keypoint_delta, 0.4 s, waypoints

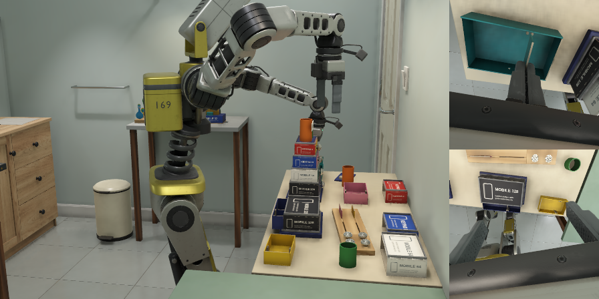R 273 201 1407, 0 100 0, 15 0 -99, 110. L 335 485 2006, -9 100 3, -27 0 -96, 1. Base. Camera 577, 0 22 98, 100 2 0

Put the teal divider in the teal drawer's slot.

R500500500 L497509501498500504495500495 B500500500
